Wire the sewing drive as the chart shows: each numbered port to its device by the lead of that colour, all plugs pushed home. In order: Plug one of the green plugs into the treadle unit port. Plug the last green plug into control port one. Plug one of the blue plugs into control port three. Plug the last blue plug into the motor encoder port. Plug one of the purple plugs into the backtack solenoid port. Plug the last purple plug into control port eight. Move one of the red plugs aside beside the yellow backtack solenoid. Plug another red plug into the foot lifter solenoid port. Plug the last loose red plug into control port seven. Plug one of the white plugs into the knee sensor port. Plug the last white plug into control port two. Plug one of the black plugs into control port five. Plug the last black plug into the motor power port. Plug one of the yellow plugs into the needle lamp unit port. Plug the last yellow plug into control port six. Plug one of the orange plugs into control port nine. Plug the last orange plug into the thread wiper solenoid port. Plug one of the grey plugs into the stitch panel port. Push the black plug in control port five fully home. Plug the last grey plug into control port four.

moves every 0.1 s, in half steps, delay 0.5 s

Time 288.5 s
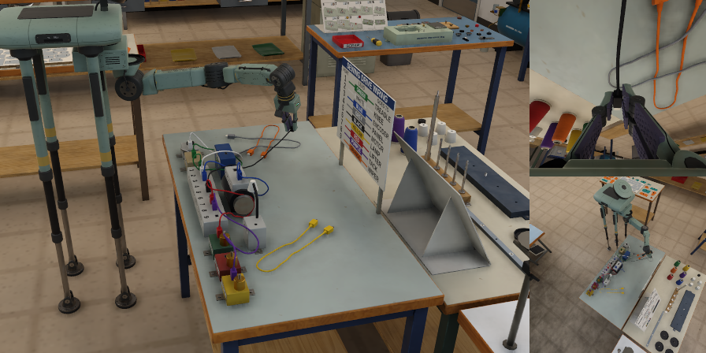C529 R530738785518593532413500549014e457703828

R502500501517584529500
R500498500520602536500
R500500500519602538500
R500500500519602538500e497488501
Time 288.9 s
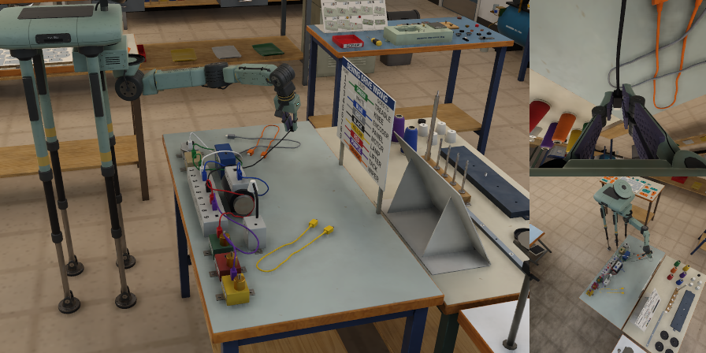C529 R530739785518593533413500549014e457703828

R500500500520602536500
R500500500520602536500
R500502500520602536500
R500500500520602536500e499492502
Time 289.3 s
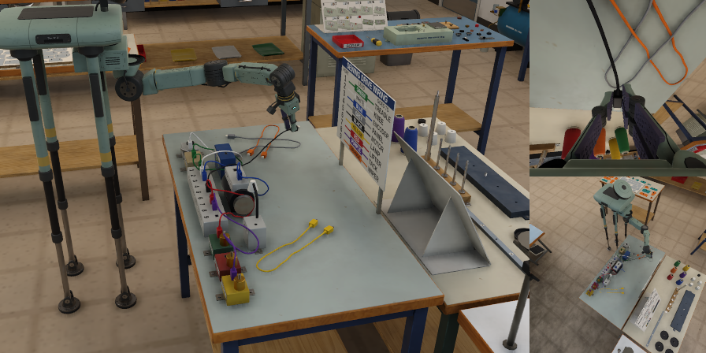C529 R530738785518593533457478587014e457702828

R500500500520602536500
R500500500519602538500
R500500500518600535500e499490502
R502500501520602536500
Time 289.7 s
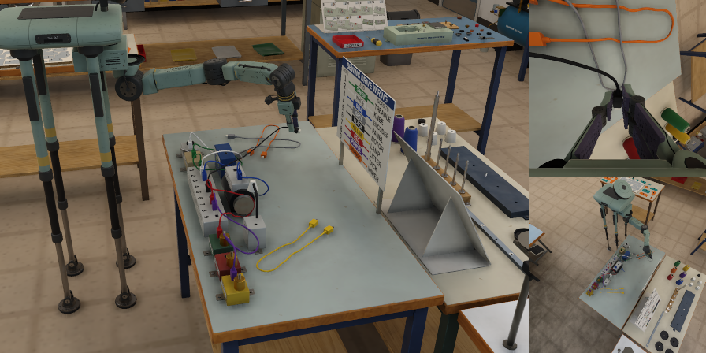C529 R530739785518593533535463586014e456700828

R501498503520602536500
R501500503520602536500
R501502503520602536500e498490503
R502500504520602536500
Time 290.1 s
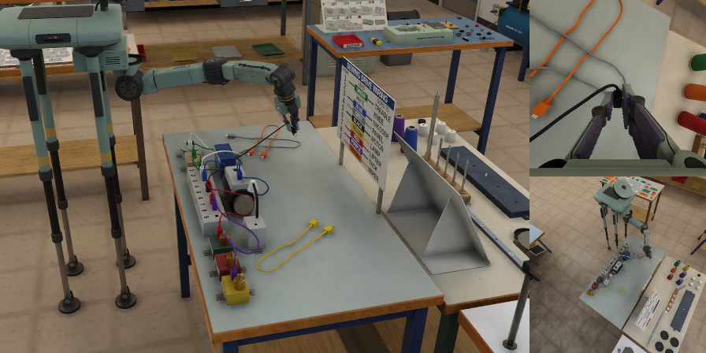C529 R530739785518593533591472530014e456699828

R502500504520602536500
R503500507520604536500
R501500506518598532500
R491494488502572520500e502492523
